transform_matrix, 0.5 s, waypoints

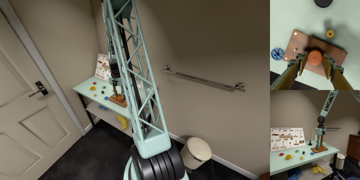R 544 -413 49, 0 0 -100, -96 -27 0, 49. Camera 25 137 740, 41 -66 -63, -85 -53 0
matrix: 0.268 -0.963 -0.004 0.544 -0.963 -0.268 0.000 -0.413 -0.001 0.004 -1.000 0.049; gripper: 0.049

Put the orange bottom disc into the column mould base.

matrix: 0.268 -0.963 -0.004 0.544 -0.963 -0.268 -0.002 -0.413 0.000 0.005 -1.000 0.046; gripper: 0.040
